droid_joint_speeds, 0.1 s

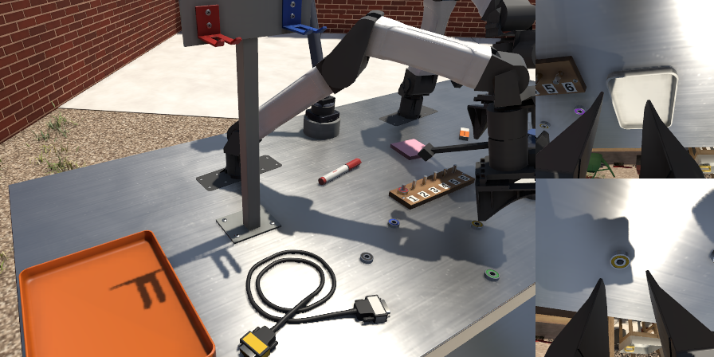R joints 32 50 51 62 91 1, 488 -38 839, 25 14 -96, -51 86 -1, 42. L joints 23 5 107 52 90 -1, 354 177 884, 25 -11 -96, 41 91 0, 42. Camera 765 -709 1276, -70 49 -52, 57 82 0

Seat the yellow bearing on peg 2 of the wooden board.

[0.00, 0.08, 0.00, -0.01, 0.00, 0.00, 0.44, 0.00, 0.00, 0.00, 0.00, 0.00, 0.00, 0.44]
